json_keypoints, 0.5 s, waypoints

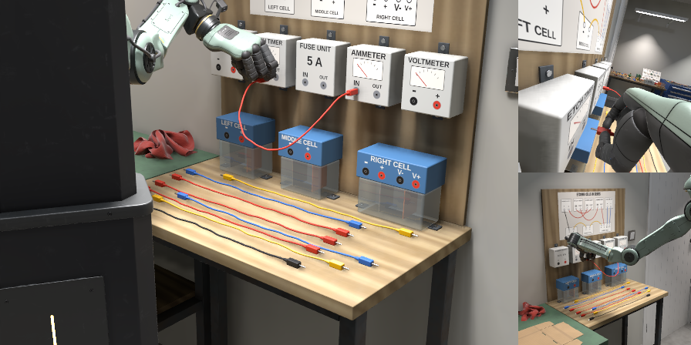R 565 -485 264, 2 -45 -89, -88 -44 20, 0, tips 21 42 128, 24 68 131, 8 54 76, -13 52 67. Base. Camera -955 -41 592, 91 -26 -33, -27 -96 0
{"arm": {"points": [562.9, -430.4, 370.6, 574.2, -480.5, 261.7, 556.6, -489.2, 265.7], "thumb": [21.5, 42.2, 128.1], "index": [24.4, 67.8, 131.4], "middle": [8.3, 53.9, 75.8], "ring": [-13.4, 52.2, 67.4]}, "base": [0.0, 0.0, 0.000]}

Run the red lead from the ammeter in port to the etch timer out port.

{"arm": {"points": [567.5, -435.1, 369.7, 578.0, -486.6, 261.4, 560.2, -494.8, 265.4], "thumb": [25.0, 59.1, 119.8], "index": [28.5, 50.9, 120.6], "middle": [8.3, 53.2, 76.3], "ring": [-13.4, 51.4, 67.7]}, "base": [-0.1, 0.0, 0.000]}
